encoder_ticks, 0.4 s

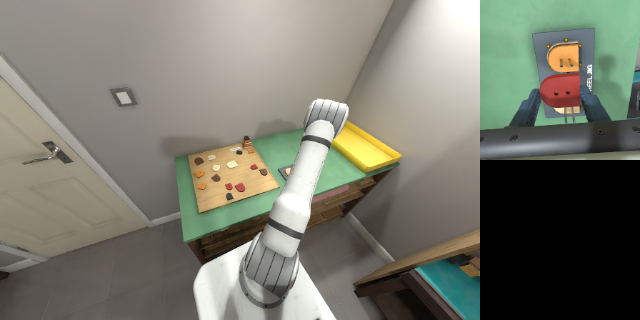R joints 53 50 75 1 55 41, 454 -525 938, 0 1 -100, -100 8 0, 55. Torso joints 544. Base. Head -25 45. Camera -3 116 1578, 64 -30 -71, -42 -91 0
2654,2619,2896,2054,2677,2514,55,544,0,0,2048,1765,2560

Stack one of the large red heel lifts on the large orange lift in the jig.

2689,2681,2788,2047,2722,2486,47,544,0,0,2048,1764,2560
